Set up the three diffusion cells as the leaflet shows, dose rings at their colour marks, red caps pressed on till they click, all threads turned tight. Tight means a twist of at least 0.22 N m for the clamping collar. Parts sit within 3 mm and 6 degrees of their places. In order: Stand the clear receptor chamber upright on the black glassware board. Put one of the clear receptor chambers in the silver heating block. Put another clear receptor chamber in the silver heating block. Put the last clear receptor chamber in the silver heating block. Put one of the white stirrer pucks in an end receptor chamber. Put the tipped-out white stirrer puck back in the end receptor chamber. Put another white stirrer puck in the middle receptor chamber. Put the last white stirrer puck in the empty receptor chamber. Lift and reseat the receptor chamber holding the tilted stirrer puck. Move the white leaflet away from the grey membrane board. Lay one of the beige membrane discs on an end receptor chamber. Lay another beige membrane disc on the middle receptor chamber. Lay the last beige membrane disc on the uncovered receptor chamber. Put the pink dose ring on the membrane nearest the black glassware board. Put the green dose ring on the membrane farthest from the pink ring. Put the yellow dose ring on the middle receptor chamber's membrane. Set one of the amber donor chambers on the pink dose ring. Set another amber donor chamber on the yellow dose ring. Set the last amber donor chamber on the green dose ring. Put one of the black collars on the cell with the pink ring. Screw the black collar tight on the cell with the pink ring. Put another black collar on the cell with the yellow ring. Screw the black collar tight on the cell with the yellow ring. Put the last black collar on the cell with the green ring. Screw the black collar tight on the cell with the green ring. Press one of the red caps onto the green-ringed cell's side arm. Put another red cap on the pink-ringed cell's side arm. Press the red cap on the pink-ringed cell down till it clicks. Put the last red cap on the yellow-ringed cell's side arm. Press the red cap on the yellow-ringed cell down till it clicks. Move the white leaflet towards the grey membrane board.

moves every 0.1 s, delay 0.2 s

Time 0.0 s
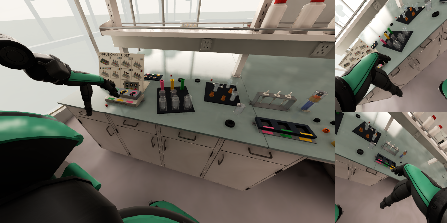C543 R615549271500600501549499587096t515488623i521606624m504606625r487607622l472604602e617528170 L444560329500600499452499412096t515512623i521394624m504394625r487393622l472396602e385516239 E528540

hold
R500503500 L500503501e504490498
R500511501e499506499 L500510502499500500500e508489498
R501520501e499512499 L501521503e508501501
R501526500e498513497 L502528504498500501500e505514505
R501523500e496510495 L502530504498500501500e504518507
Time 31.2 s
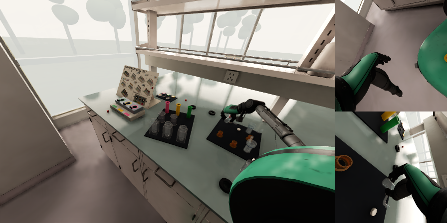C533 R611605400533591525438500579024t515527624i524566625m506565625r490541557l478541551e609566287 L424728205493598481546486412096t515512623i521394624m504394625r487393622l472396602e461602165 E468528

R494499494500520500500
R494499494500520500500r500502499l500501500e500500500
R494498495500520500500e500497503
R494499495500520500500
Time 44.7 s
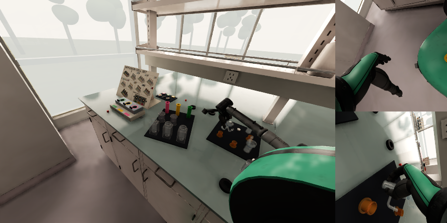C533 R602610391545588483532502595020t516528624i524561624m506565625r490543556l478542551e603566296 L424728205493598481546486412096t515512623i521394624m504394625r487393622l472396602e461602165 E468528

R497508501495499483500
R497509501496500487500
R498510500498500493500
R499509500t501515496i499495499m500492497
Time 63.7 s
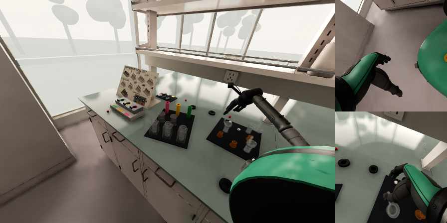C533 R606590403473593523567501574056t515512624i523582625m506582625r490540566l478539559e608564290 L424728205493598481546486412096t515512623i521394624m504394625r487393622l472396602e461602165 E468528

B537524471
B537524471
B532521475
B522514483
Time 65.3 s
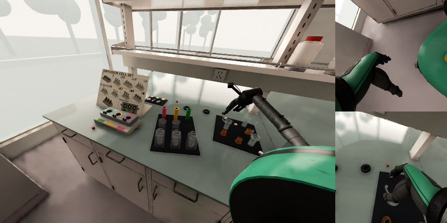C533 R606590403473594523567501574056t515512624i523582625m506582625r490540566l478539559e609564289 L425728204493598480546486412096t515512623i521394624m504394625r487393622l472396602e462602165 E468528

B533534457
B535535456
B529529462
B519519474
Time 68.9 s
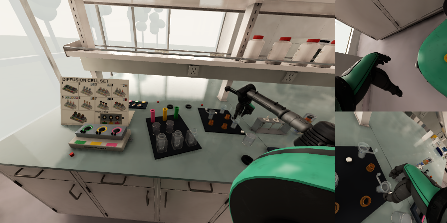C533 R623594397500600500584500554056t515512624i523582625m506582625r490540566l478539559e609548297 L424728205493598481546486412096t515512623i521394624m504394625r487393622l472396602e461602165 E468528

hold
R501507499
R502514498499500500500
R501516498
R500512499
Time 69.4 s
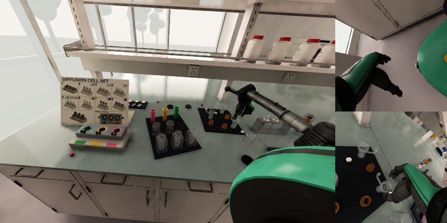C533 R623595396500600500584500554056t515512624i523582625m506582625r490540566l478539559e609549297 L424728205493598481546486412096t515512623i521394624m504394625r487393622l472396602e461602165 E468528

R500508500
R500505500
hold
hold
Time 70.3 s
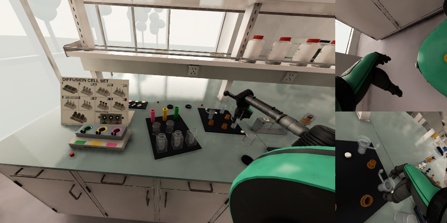C533 R624601396500600500584500554053t515513624i523581625m506581625r490540566l478539559e608551297 L424728205493598481546486412096t515512623i521394624m504394625r487393622l472396602e461602165 E468528

Rt501505499i500498499m500499499r500500499
Rt502513497i499495499m500496498r500500497l501500497
Rt501516497i499492499m500493498
Ri499492498r500500497
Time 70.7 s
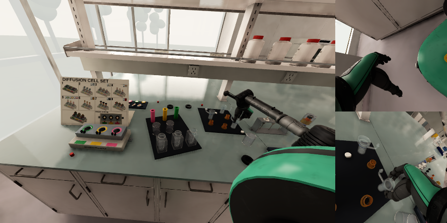C533 R624601396500600500584500554037t515521624i524573625m506573625r490541565l478539559e608551297 L424728205493598481546486412096t515512623i521394624m504394625r487393622l472396602e461602165 E468528

R500496500t500510498i499492499r500500497l501501498
R500491500l501501498
R499485501500498500500r500500497l500500498
R496480502500495500500t501511498m500495499l500500498
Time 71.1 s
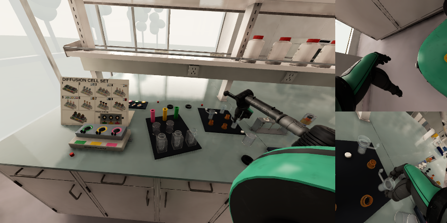C533 R624601396500600499584500554035t515522624i523573625m507572625r490540561l479540555e608551297 L424728205493598481546486412096t515512623i521394624m504394625r487393622l472396602e461602165 E468528

R490476505500490500500r500501497l500500498
R482473511500487500500t501512498l500501498
R478473515500486500500t501514497i500492498m499494498r500501498e499473507
R479476514500487500500t501516497i499491498r500501498l500501499e500452506
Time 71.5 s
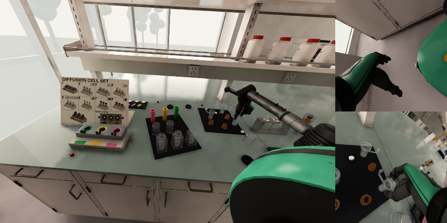C533 R622594397500600499580500560035t515521624i523572626m507571625r490541559l479540553e609549297 L424728205493598481546486412096t515512623i521394624m504394625r487393622l472396602e461602165 E468528

R483479512500488500500t502517496m500493498l500501499
R485477511500487501500r499501499
R485477512500486501500r499501499
R489480510501487501500
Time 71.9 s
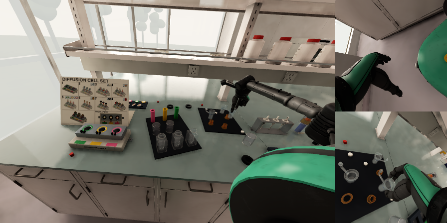C533 R614584403501600499568500574035t514522624i524572625m506571625r490542556l478541551e608532299 L424728205493598481546486412096t515512623i521394624m504394625r487393622l472396602e461602165 E468528

R493487506501490500500t501515497i499492498m500494498r500501500
R497493502t501511498i499494499m500496499
R499497501500498500500
hold
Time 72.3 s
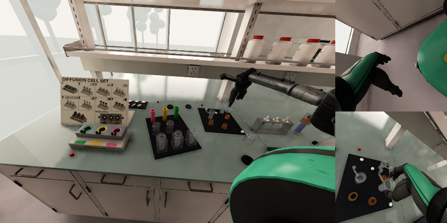C533 R609576407500600500553500585035t515522624i524572625m506571625r490543556l478542551e607526300 L424728205493598481546486412096t515512623i521394624m504394625r487393622l472396602e461602165 E468528

hold
hold
B501499508
B503498525
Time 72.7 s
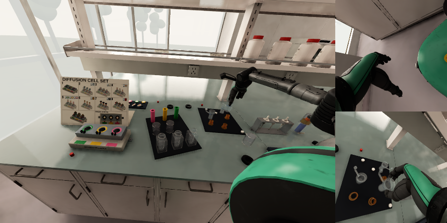C533 R609576407500600500552500585035t515522624i523573625m506571625r490543556l478542551e606526301 L424728205493598481546486412096t515512623i521394624m504394625r487393622l472396602e461602165 E468528

B504497542
B505497549
Rt501513498i500492499m500495499 B505497546
Rt501515497i499491498m500494498 B504498532
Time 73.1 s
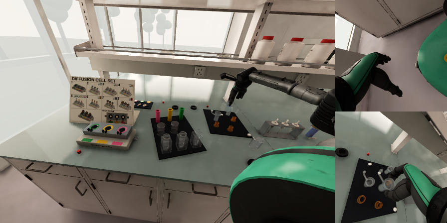C533 R609576407500600500552500585035t515522624i523573625m506571625r490543556l478542551e605526303 L424728205493598481546486412096t515512623i521394624m504394625r487393622l472396602e462602165 E468528

Rt501516496m500493498 B501499517
Ri499491498 B501499518
B502498534
B504496549
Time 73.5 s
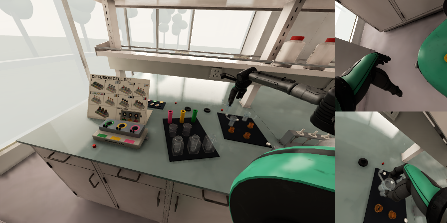C533 R609576407501600499552500585035t514522624i524572625m507571625r490543556l478542551e606526302 L424728204493598481546486412096t515512623i521394624m504394625r487393622l472396602e462602165 E468528

Rt501511498i499493499m499495499 B505496553
B504496548
Rm500495499 B503498535
Rt501513497i499492498m500494498 B501499517
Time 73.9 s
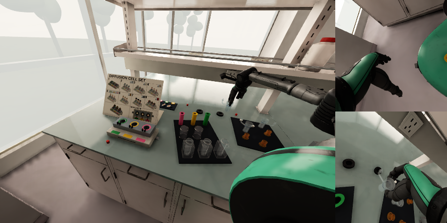C533 R609576407500600500552500585035t514522624i524572626m506571625r490543556l478542551e605526302 L424728204493598480546486412096t515512623i521394624m504394625r487393622l472396602e462602164 E468528

Rt502515497
Rt502516497i499491498m500493498
hold
hold
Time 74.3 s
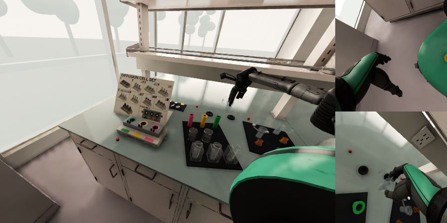C533 R609575407501600500552500585035t514522624i524572625m506571625r490543556l478542551e606526301 L424728205493598481546486412096t515512623i521394624m504394625r487393622l472396602e461602165 E468528

hold
hold
R500499499500499500500
R499497500500495500500
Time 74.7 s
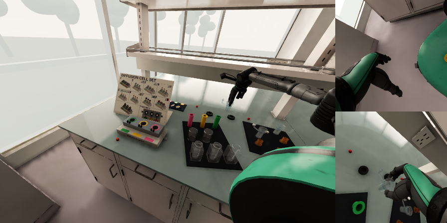C533 R609576407500600500552500585035t515522624i524572625m506571625r490543556l478542551e606526301 L424728204493598481546486412096t515512623i521394624m504394625r487393622l472396602e461602165 E468528

R497495500500491500500
R492492499501486500500
R486492498501482500500
R479492498501480501500
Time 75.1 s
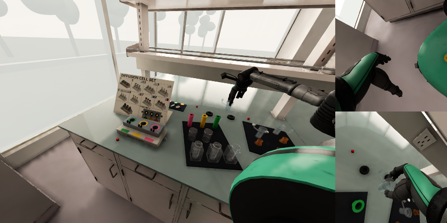C533 R608574407501600500544500590035t515522624i524572625m506571625r490543556l478542551e608530299 L424728205493598481546486412096t515512623i521394624m504394625r487393622l472396602e461602165 E468528

R475492497500481500500
R469493496500481500500e501508499
R465494495500481500500e500502499
R461496494500481501500e500498500
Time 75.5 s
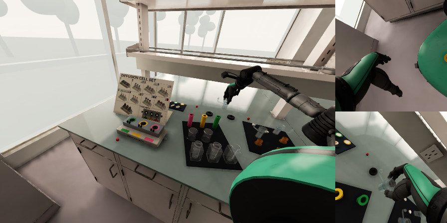C533 R599571406500600501518499598035t515522624i524572625m506571625r490543556l478542551e609538299 L424728205493598481546486412096t515512623i521394624m504394625r487393622l472396602e461602165 E468528

R458496494500481501500e500490499
R455497493500480501500
R452498492500480501500
R450499491500481501500
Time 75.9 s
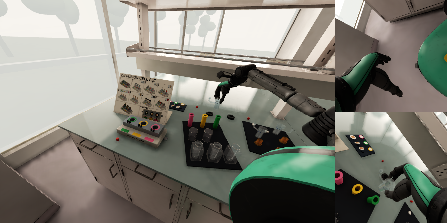C533 R583570404500600501491499600035t515522624i524572625m506571625r490543556l478542551e609533299 L424728205493598481546486412096t515512623i521394624m504394625r487393622l472396602e461602165 E468528

R448500491500481501500
R446500491500481502500
R445501490500481502500
R445502489500481502500
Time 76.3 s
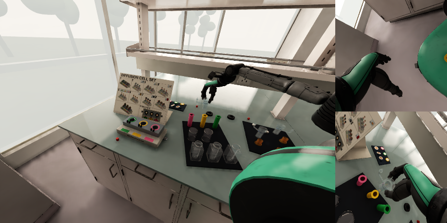C533 R562569400500600501463499593035t515522624i524572625m506571625r490543556l478542551e605522301 L424728205493598481546486412096t515512623i521394624m504394625r487393622l472396602e461602165 E468528

R445503489500481501500
R445503489501481501500
R445504489501481501500
R446504489500481502500
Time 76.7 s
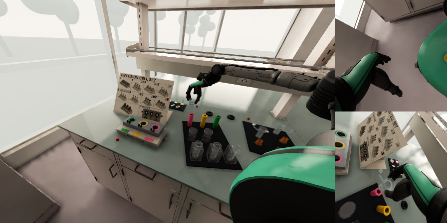C533 R539571396499600500439499579035t515522624i524572625m506571625r490543556l478542551e597515307 L424728205493598481546486412096t515512623i521394624m504394625r487393622l472396602e461602165 E468528

R446505488499481502500
R448505488500481501500
R449506488500481501500
R451506489500481501500
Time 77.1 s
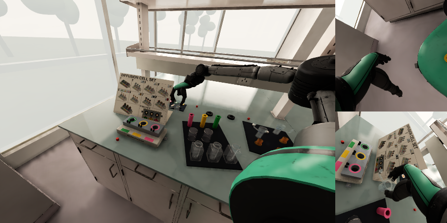C533 R519572392498600499422499562035t515522624i524572625m506571625r490543556l478542551e590513312 L424728205493598481546486412096t515512623i521394624m504394625r487393622l472396602e461602165 E468528

R453507489500481502500
R456507489500481502500
R459508489499481501500
R462508490499481501500
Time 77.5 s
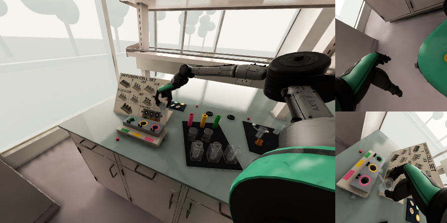C533 R499575387497600499408498539035t515522624i524572625m506571625r490543556l478542551e578513319 L424728205493598481546486412096t515512623i521394624m504394625r487393622l472396602e461602165 E468528

R464508491500481501500
R468508492500481501500
R472508493500481500500t503516496i498490498
R480507495500484500500e469507505
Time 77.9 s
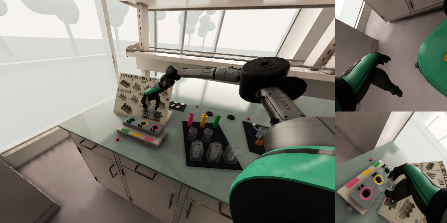C533 R481579383497600497400497508035t515522624i524572625m506571625r490543556l478542551e561519325 L424728204493598481546486412096t515512623i521394624m504394625r487393622l472396602e461602165 E468528

R486505497500489501500e475500502
R492502498500494501500e485498500
R496501499500497500500e490498500
Re496500500
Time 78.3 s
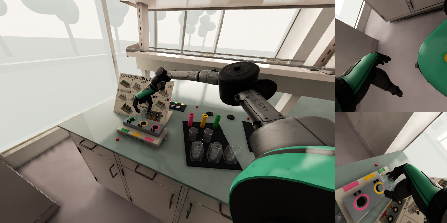C533 R473582381497600496401497488035t516522624i524572625m506571625r490543556l478542551e551521326 L424728205493598481546486412096t515512623i521394624m504394625r487393622l472396602e461602165 E468528

hold
Rt500516497
hold
hold
